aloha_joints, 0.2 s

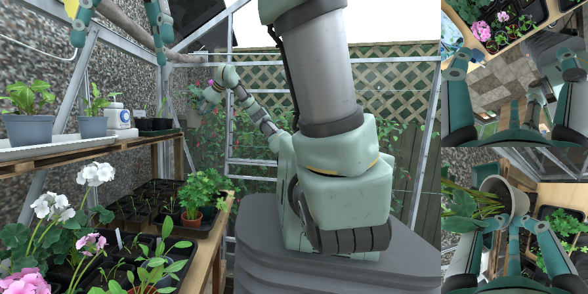R joints 134 65 -83 97 133 -141 -76, 468 -477 1325, 60 -30 -74, -66 34 -67, 3, tips 0 -17 146, 5 2 145, -5 2 146. L joints 165 17 -138 61 -97 161 -134, 366 221 1424, 0 -1 -100, 0 -100 1, 142, tips 0 82 147, 71 -41 147, -71 -41 147. Torso joints 347. Camera 164 538 1315, 19 -97 -16, -98 -19 2
[2.888, 0.303, -2.405, 1.056, -1.700, 2.814, -2.340, 1.00, 0.000, 0.082, 0.147, 0.071, -0.041, 0.147, -0.071, -0.041, 0.147, 2.334, 1.139, -1.447, 1.686, 2.322, -2.470, -1.328, 0.02, 0.000, -0.017, 0.146, 0.005, 0.002, 0.145, -0.005, 0.002, 0.146, 0.347]

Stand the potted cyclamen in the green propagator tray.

[2.887, 0.305, -2.404, 1.057, -1.701, 2.813, -2.339, 1.00, 0.000, 0.082, 0.147, 0.071, -0.041, 0.147, -0.071, -0.041, 0.147, 2.225, 1.094, -1.330, 1.438, 2.127, -2.396, -1.605, 0.05, 0.000, -0.004, 0.139, -0.012, -0.007, 0.133, 0.014, -0.008, 0.132, 0.347]
